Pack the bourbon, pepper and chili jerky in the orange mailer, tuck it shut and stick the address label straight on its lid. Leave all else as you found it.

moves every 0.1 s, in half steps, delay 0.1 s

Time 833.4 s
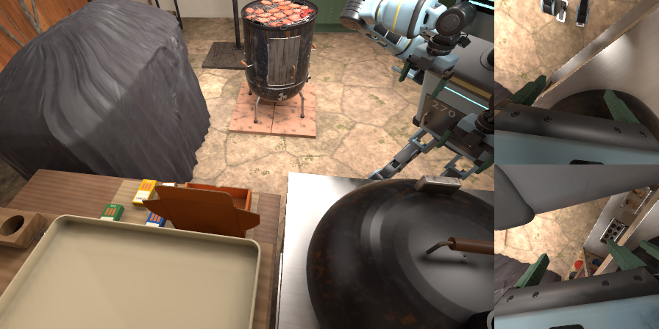C552 R643631430500600500549500413110e599590492 L659651370499600500550500413110e697612305

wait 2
B501499501
B502497502
B503495503
B503493503
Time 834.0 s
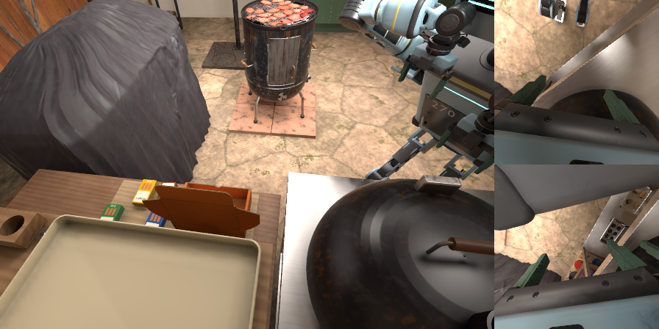C552 R642631430500600500550500413110e598590492 L658651370499600500550500413110e697612305

B504492504
B505491505
B507490506
B507488507
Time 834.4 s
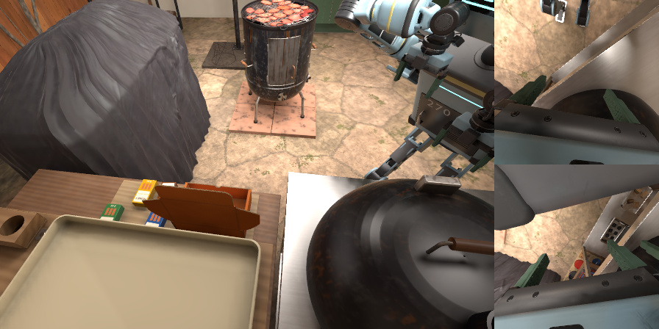C552 R639631431500600500551500414110e594590493 L656651372499600500551500414110e695612307

B508487507
B509485508
B510484509
B510482510
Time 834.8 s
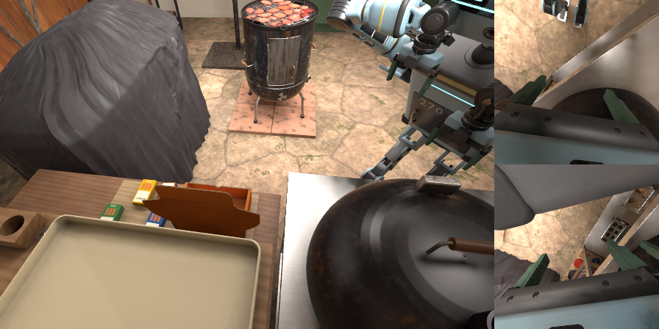C552 R633631433500600500553500415110e587590493 L651651374499600500553500415110e692612310

B511481511
B512480511
B513479512
B513477513
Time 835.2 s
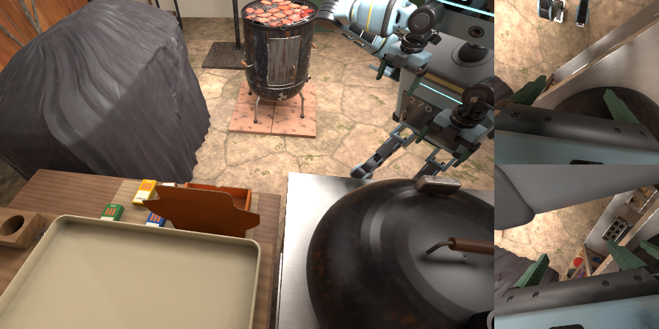C552 R625631435500600500556500417110e577590494 L644651377499600500556500417110e688612314

B514476513
B515475514
B516474515
B516473515
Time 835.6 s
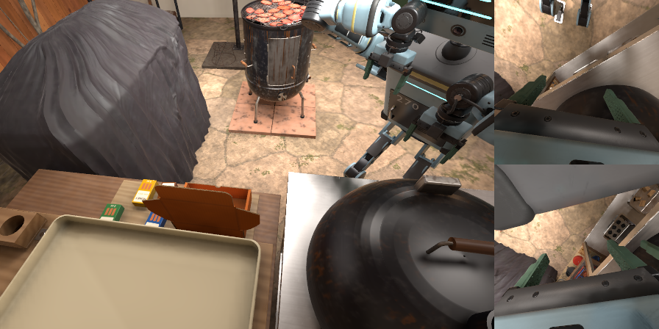C552 R614631437500600500559500419110e565590494 L636651380499600500559500420110e683612319

B517471516
B518470517
B518470517
B519469517
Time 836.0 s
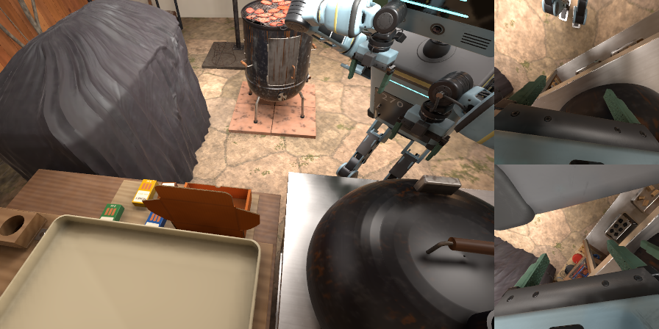C552 R601631439500600500563500422110e549590493 L626651383499600500563500423110e676612324

B519468518
B520467519
B521466519
B521465519
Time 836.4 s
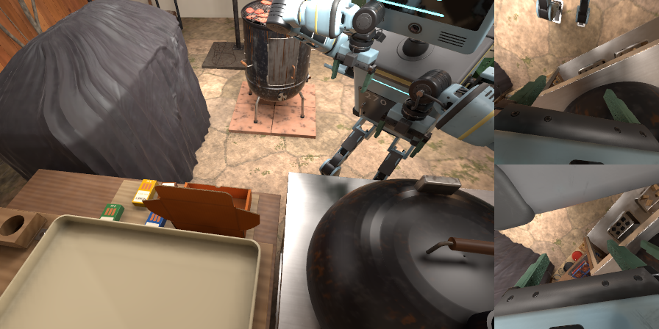C552 R587631441500600500567500426110e532590492 L615651386499600500568500426110e668612330

B521464520
B522464521
B522463521
B522463521
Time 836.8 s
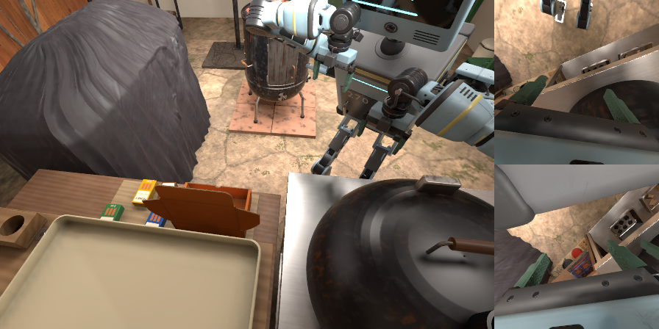C552 R570631441500600500572500430110e513590489 L602651389499600500572500431110e659612336

B523462521
B523462521
B523461522
B524461522
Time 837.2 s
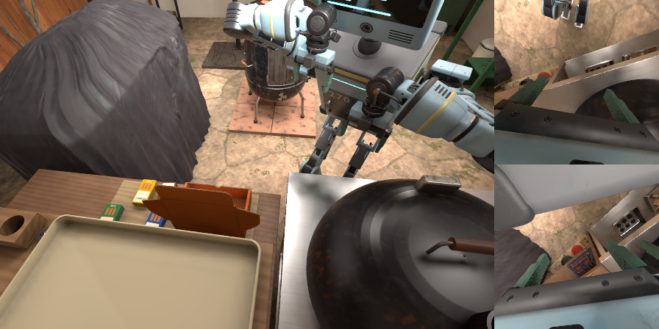C552 R553631441500600500576500435110e493590485 L589651391499600500577500436110e649612342

B524461522
B524461522
B524460522
B524460522
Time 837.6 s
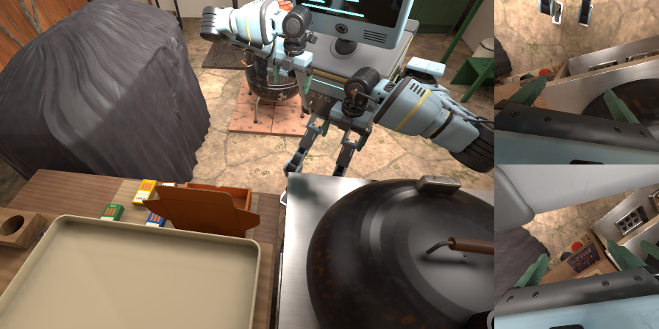C552 R536631440500600500581500441110e473590479 L574651392499600500581500441110e638612347

B524460522
B524460523
B524460523
B524461522
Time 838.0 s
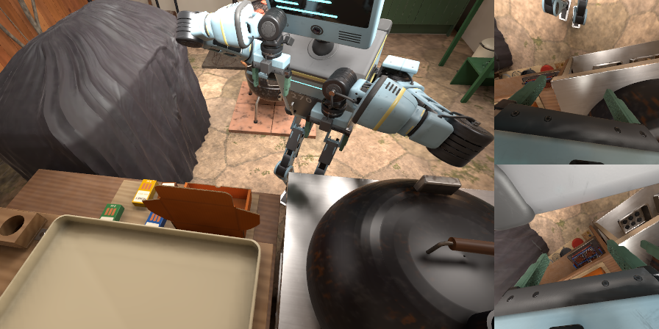C552 R518631437500600500585500447110e452590472 L560651392499600500585500447110e626612352

B524461522
B524460522
B524461522
B524461522
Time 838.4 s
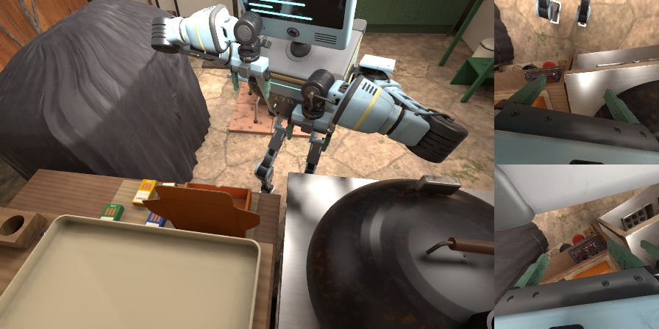C552 R501631433500600500588500452110e432590464 L545651391499600500588500453110e614612356

B523461522
B523462521
B523463521
B522463521
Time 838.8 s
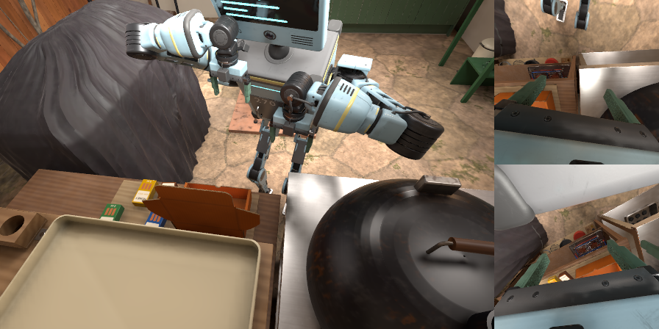C552 R484631428500600500591500458110e414590454 L531651389499600499591500459110e602612359

B522463521
B522464520
B521465520
B521465519
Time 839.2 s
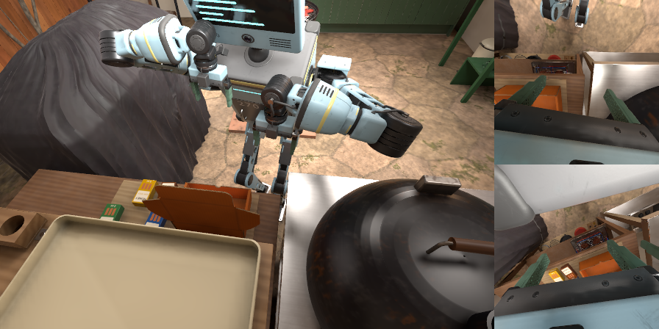C552 R469631422500600500593500464110e397590444 L518651386499600499594500465110e591612361

B520466519
B520467518
B519468518
B519469518
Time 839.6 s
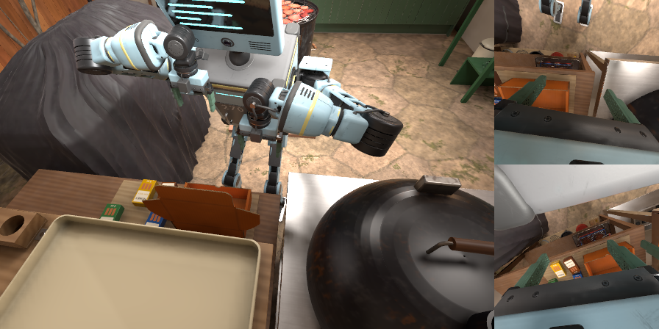C552 R455631416500600500595500470110e382590433 L507651383499600499595500470110e581612362

B518470517
B517471516
B517472516
B516473515
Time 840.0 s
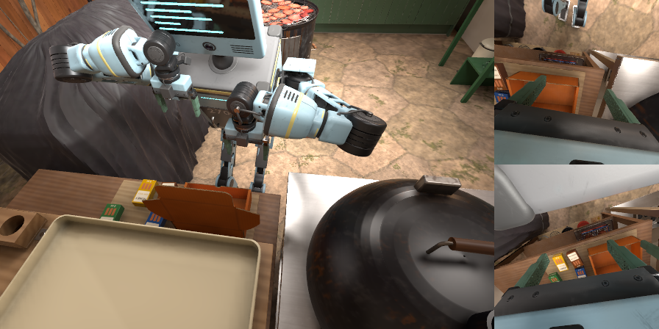C552 R443631410500600500597500475110e369590423 L496651380499600499597500475110e571612362

B515474514
B515476514
B514477513
B513478513
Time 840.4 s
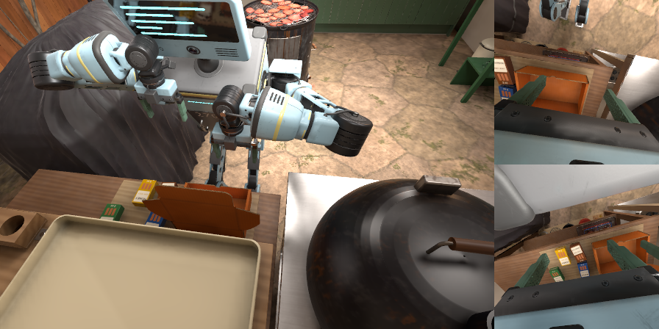C552 R433631405500600500598500479110e358590414 L488651377500600499598500480110e563612362

B513479512
B512480511
B511481510
B510483509
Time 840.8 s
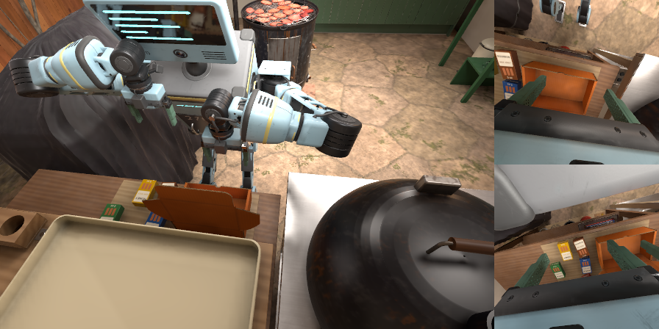C552 R425631399500600500599500483110e350590406 L481651374500600499599500483110e557612362

B509484509
B508486508
B507487507
B507489506
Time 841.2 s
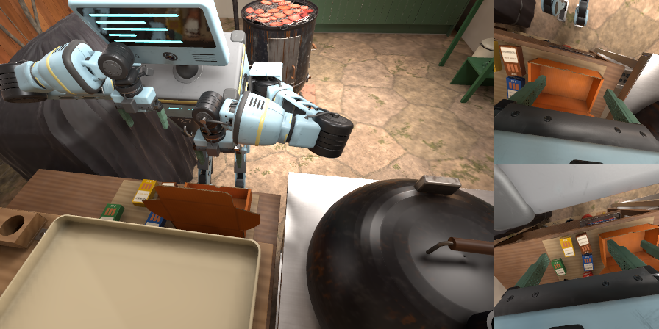C552 R420631396500600500599500485110e344590400 L476651371500600499599500486110e552612362

B506490506
B505491505
B504493504
B503495503
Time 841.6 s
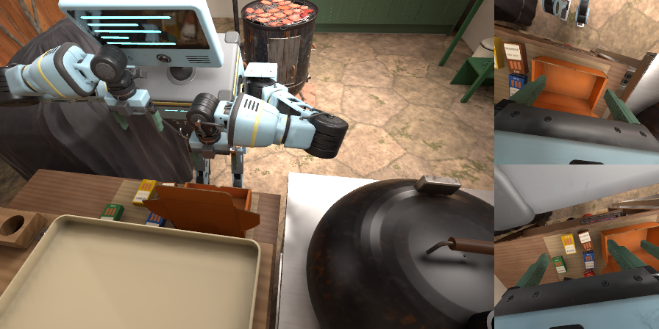C552 R416631393500600500599500487110e340590396 L473651370500600499599500487110e549612362

B502496502
B502497501
hold
hold
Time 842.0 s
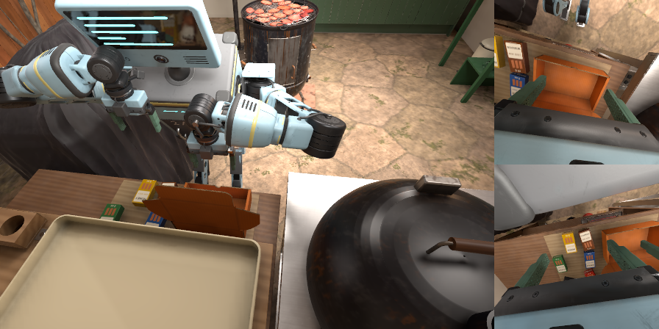C552 R415631392500600500599500488110e338590394 L472651369500600499599500488110e547612361

hold
hold
hold
hold
R498510485502500499461
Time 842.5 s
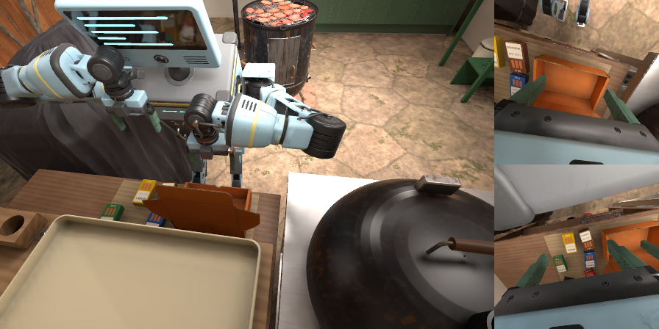C552 R415631392500600500599500487110e338590394 L472651369500600499599500488110e547612361

R495520468503498498500
R490536445503496498500
R487550424502496496500e489548481 L497502499500500500461
R484558412501494497500e487550482 L485508502503496498500
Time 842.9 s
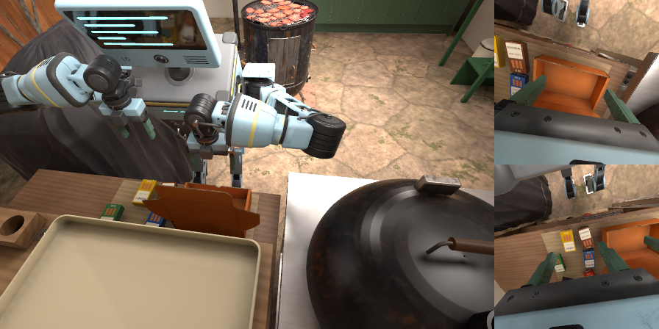C552 R414636386501600502599499489073e337595392 L472651369500600499599500488110e547612361

R483560410498494497500e491552482 L467516504508492498500
R482562408493492497500e489550486 L441528503510492494500
R482562408491492496500e493546488 L420540504508494490500
R480560409490492495500e490544492 L409544501498500489500
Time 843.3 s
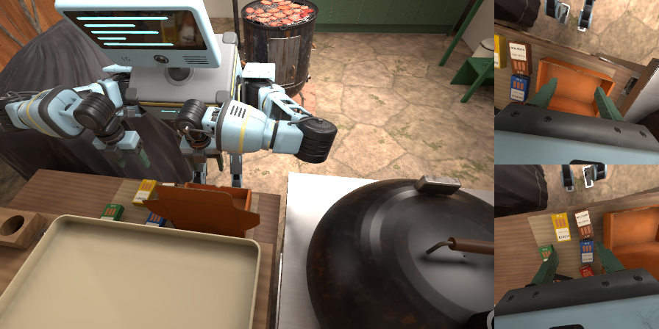C552 R410649366504600501600497494071e335607388 L465655370502600504600498492071e539613357

R480562409490492495500e495542491 L406546499492508491500
R484562409491490496500e502538487 L401546499492508498500
R488562407491490496500e508538483 L402550501495502508500
R494558405489492497500 L404552500497496514500
